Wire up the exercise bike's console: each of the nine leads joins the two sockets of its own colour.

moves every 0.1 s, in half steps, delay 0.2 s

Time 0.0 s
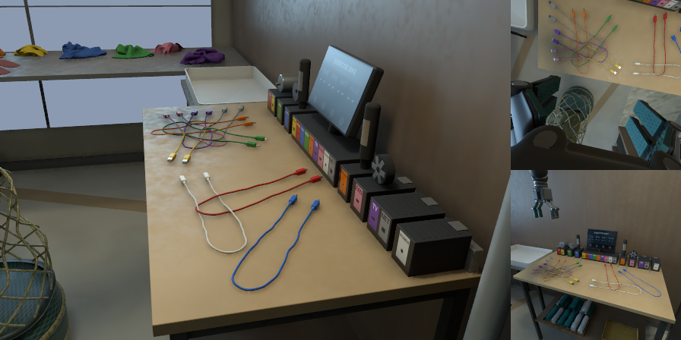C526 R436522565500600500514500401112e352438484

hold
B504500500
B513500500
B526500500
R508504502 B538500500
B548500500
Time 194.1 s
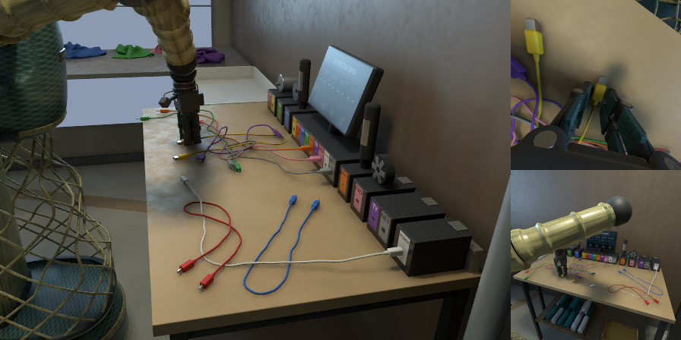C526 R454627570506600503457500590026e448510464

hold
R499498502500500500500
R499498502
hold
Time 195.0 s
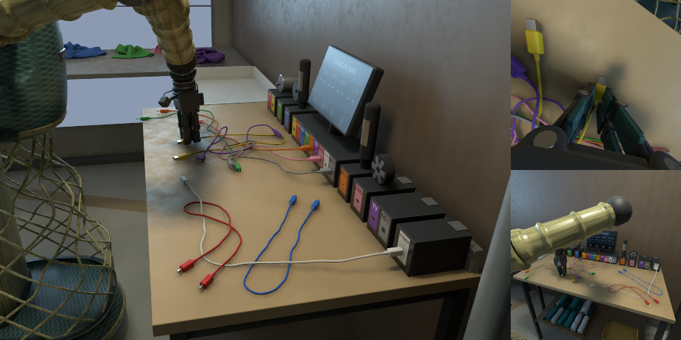C526 R454624570506600503457500590015e447507464

R511410520496528507500e487454509
R524430535498550508500e500460531
R537462549498568506500e516472552
R541490556499578502500e525482562
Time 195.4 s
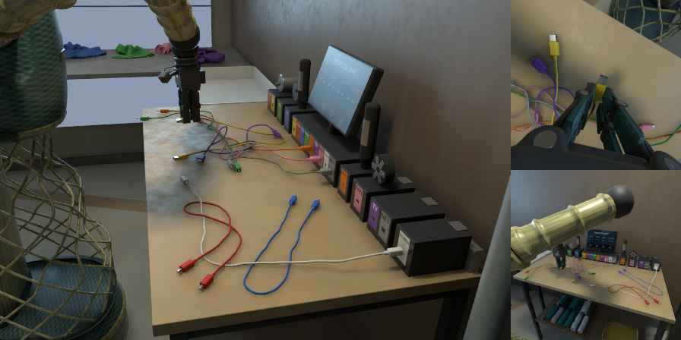C526 R456607572502600501470500596015e444498465

R542504561501584498500e528488567
R542506561501586498500e526490567
R541506558501586498500e524490568
R541508558501584498500e522490568
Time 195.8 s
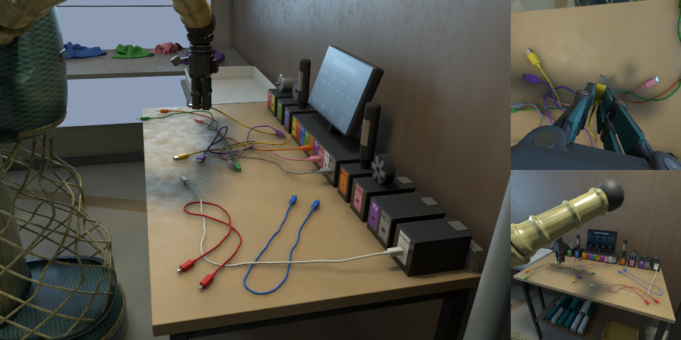C526 R465604584500600500529500596015e450495480

R543508559501584498500e519490569
R543508559500586500500e517492570
R541506556501586498500e513490569
R541506556501586498500e511490569
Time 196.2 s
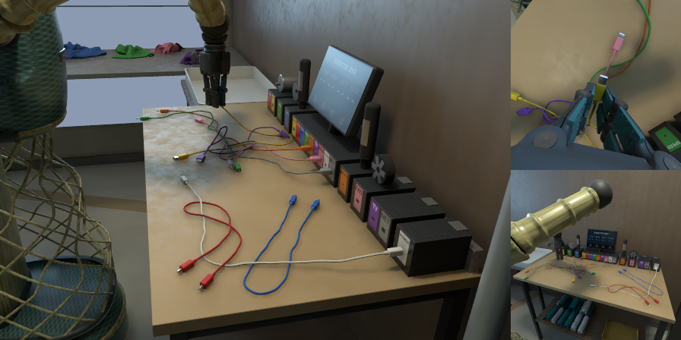C526 R474606597500600500580501560015e454493495

R541506558501584498500e511492571
R541506558500584500500e508492574
R543506559501586498500e506494574
R543506559501586498500e504496573
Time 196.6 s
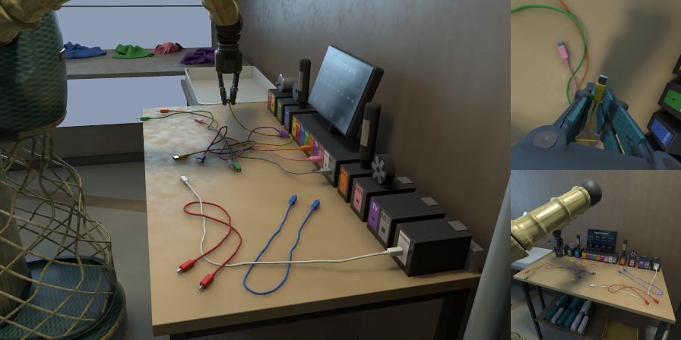C526 R483608609500600499600500500015e457491511

R541506558501584498500e503496575
R541506558501584498500e501496577
R541508558500586500500e499500576
R539510558500584500500e497504576
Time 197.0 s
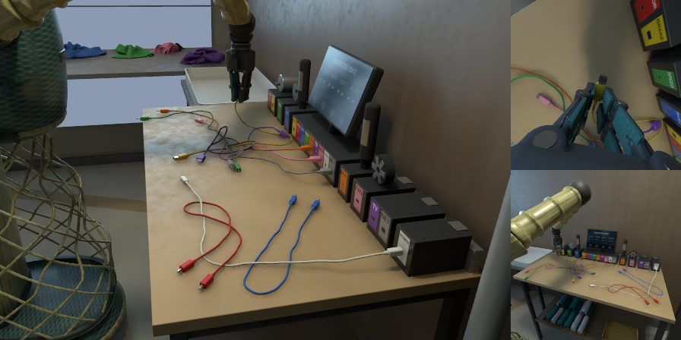C526 R493609622500600500580500440015e458491527

R538518551501574498500e498512570
R536530543501560498500
R528542526501536498500
R520544511501514498500
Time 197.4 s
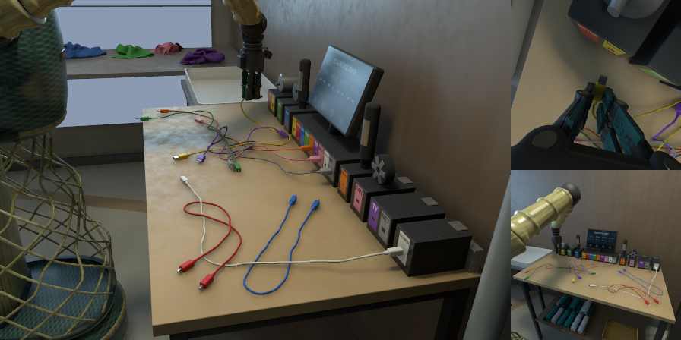C526 R502612633500600500533500406015e458494543

R510532503
R504514499
R500504500
hold
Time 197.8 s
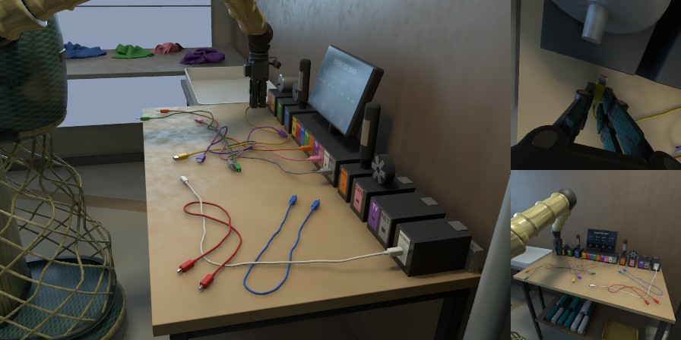C526 R506620636500600500522500403015e459498547

hold
hold
hold
R504498501
R507496504
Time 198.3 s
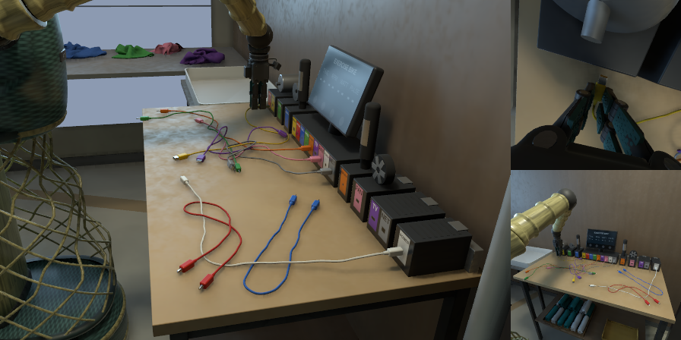C526 R506620636500600500523500403015e459498547

R509498504
R509498504
R509498504
R510498503e505512497
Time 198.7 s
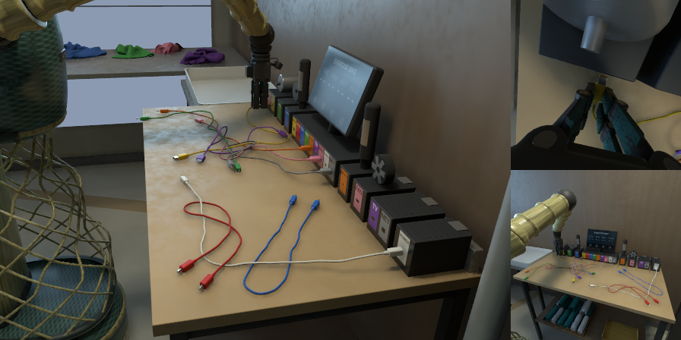C526 R508620637500600500523500403015e459499548

R512500503e505512497
R514500504
hold
R504500501500500500500
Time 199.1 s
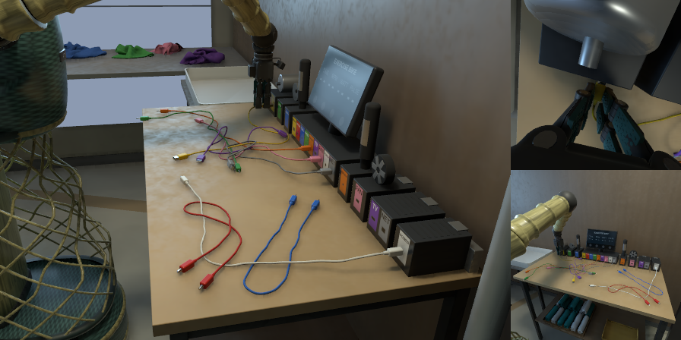C526 R510620637500600500523500403015e460501548

R502500501
hold
hold
R508500502
R515500504
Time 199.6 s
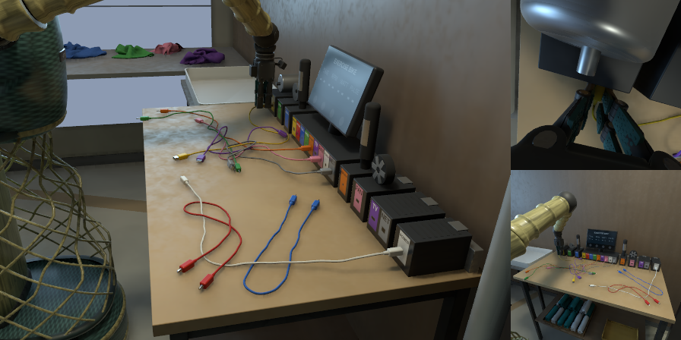C526 R510620637500600500523500403015e460502548

R521500506
R523500506
R517500505
R515500504
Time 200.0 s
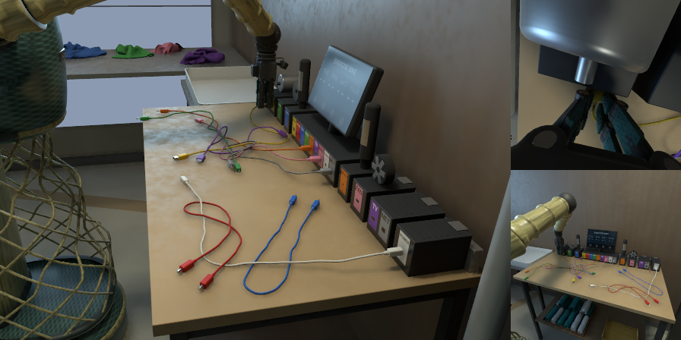C526 R512620638499600499523500403015e460503549

R508500502
R498500499
R496500499
hold
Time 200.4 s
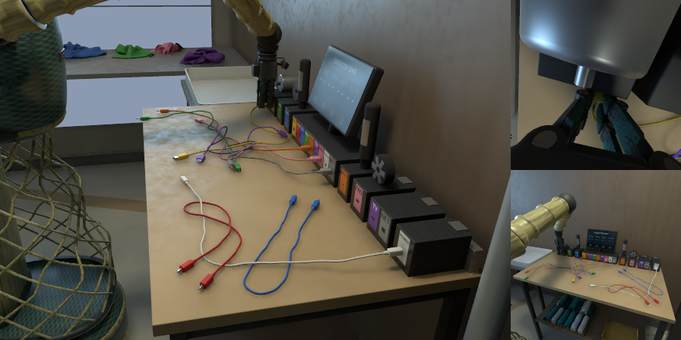C526 R512620638499600499523500403015e460503549

hold
R498500499500500500510
R498500499500500500509
hold
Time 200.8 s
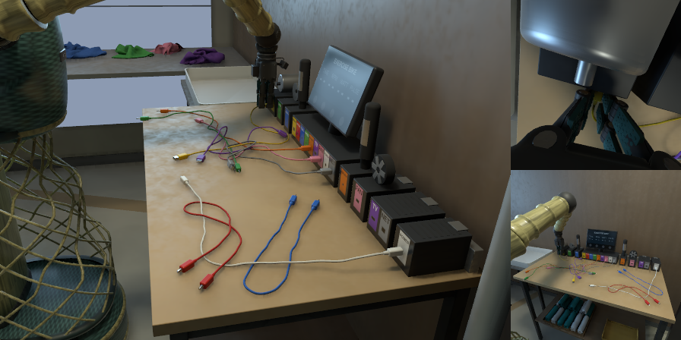C526 R512620638500600500523500403015e460502548

hold
R498490499
R496474499
R485456496500492500500e494474482
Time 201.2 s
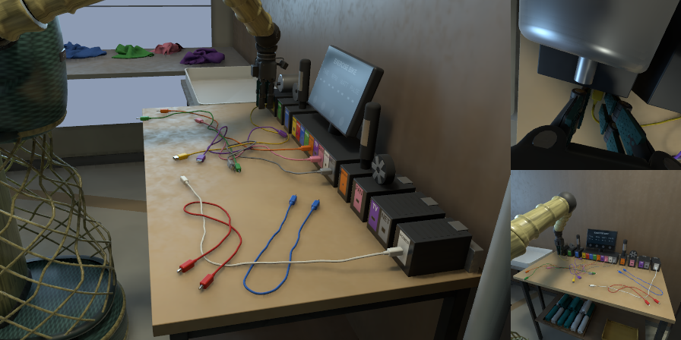C526 R512620638500600500523500403024e460501548

R466446489500478500500e492464467
R445452480500456500505e491460454
R422468474500434500500e491462446
R415484468500420500509e497476441
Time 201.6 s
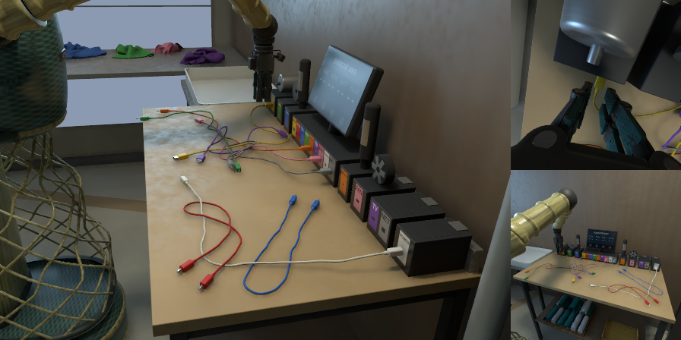C526 R507610636500600500534500406024e458494542

R420494467499414502500e501490440
R430498467499412502505e502500443
R438500467499414502500e503504447
R440502468499414502505e503508449
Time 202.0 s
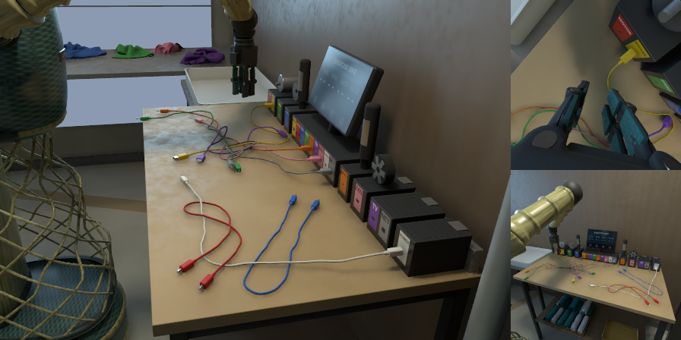C526 R489607629501600500581499442037e457490529

R441502466499414502500e503510449
R443504467499414502505e502512451
R445502467500414500500e502512453
R442506468500414500505e503514457
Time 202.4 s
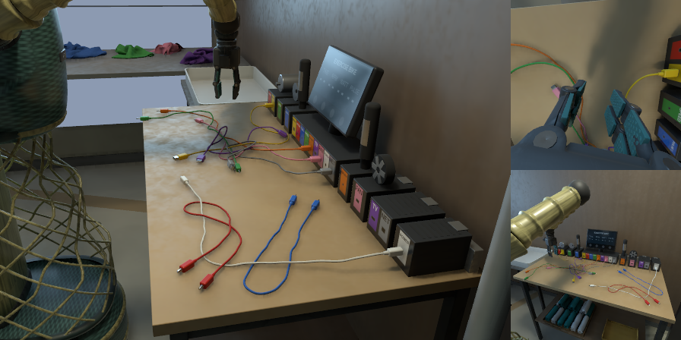C526 R476608622500600500600500503048e458492518

R440512468499416502500e503516464
R447524472499432502500e505518472
R464536480499458502500e507522487
R480534489500480500500e507520498
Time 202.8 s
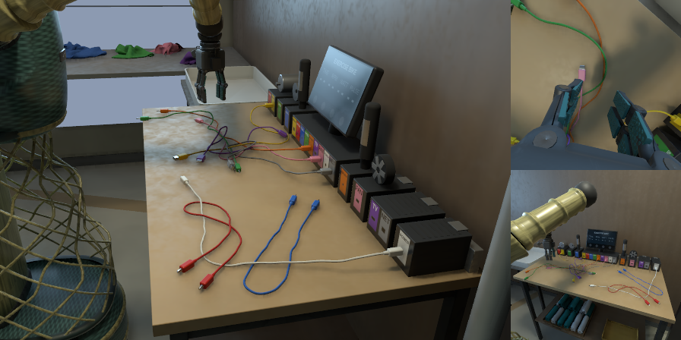C526 R463610615500600500579500561055e458495510

R491522496
R496508499
hold
hold
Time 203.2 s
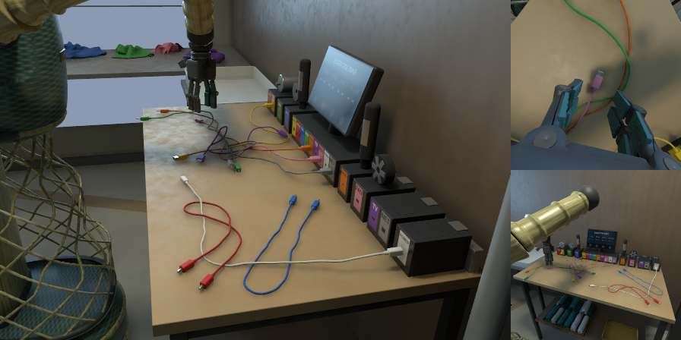C526 R460616613500600500570500572055e459497510

hold
R498514499500504500474
R496528499500508500472
R494542500499510502500
